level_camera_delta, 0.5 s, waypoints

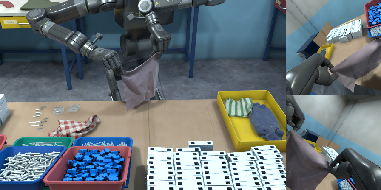R -100 585 1104, 53 81 -24, 64 -57 -51, 0, tips 15 40 125, 19 53 126, 7 45 63, -10 43 56, -22 41 51. L 64 575 1245, 1 99 -13, -60 11 79, 0, tips 15 -39 124, 17 -53 125, 6 -45 63, -10 -43 56, -22 -42 51. Base. Camera 808, -1 53 85, 100 1 0

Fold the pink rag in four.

R531499476506487510500t501516494i501484494m500500500r500500500l500500500 L497501498503493501500t501489496i502510496m500500500r500500500l501501501 B500500500
